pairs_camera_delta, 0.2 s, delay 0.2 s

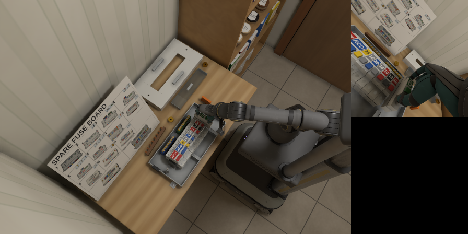R 117 1 1276, -3 37 93, -82 -55 19, 26, tips 13 13 105, 13 65 105, 6 38 53. Base. Camera 1290, 3 -37 -93

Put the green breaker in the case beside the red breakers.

position x=-2 y=+9 z=+13 rotation rx=+0.8 ry=+1.8 rz=+0.5 grip=-15 thumb thumb_x=+1 thumb_y=+17 thumb_z=-3 index index_x=+2 index_y=-17 index_z=-3 middle middle_x=+0 middle_y=+0 middle_z=+0
